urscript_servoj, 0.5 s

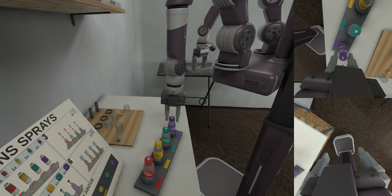R joints -29 15 30 108 0 26 29, 349 -28 1019, 0 0 -100, 0 -100 0, 94. L joints 70 21 42 118 16 -2 44, 143 423 922, 0 1 -100, 77 64 0, 33. Torso joints 806. Base. Camera -230 824 1284, 73 -53 -44, -60 -80 -3
servoj([-0.5052, 0.2634, 0.5252, 1.8931, -0.0005, 0.4609, 0.5055]) # right
rq_move(0) # right
servoj([1.2235, 0.3674, 0.7367, 2.0538, 0.2744, -0.0285, 0.7650]) # left
rq_move(167) # left
set_torso([0.806])
set_base([0.000, 0.000, 0.0000])

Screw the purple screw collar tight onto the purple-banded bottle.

servoj([-0.5059, 0.2643, 0.5250, 1.8922, -0.0011, 0.4616, 0.5069]) # right
servoj([1.2284, 0.3411, 0.7774, 2.0212, 0.5921, -0.0083, 1.0843]) # left
rq_move(203) # left
